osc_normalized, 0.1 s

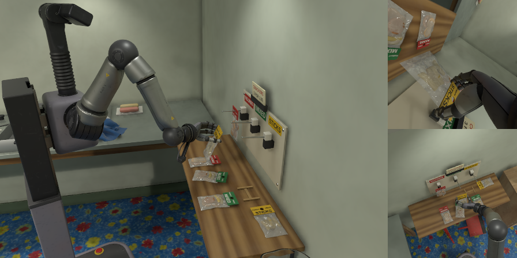R 486 -330 191, 89 -34 -31, 37 93 3, 64, tips 12 2 105, 17 79 106, 3 80 105, -10 79 102. Base. Camera -91 -1182 688, 45 79 -41, 86 -50 -2

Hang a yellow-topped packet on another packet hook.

[-0.019, -0.124, 0.036, -0.046, -0.101, 0.005, -0.24, 0.000, 0.000, 0.000, 0.000, 0.000, 0.000, 0.000, 0.000, 0.000, 0.000, 0.000, 0.000, 0.000, 0.000, 0.000]
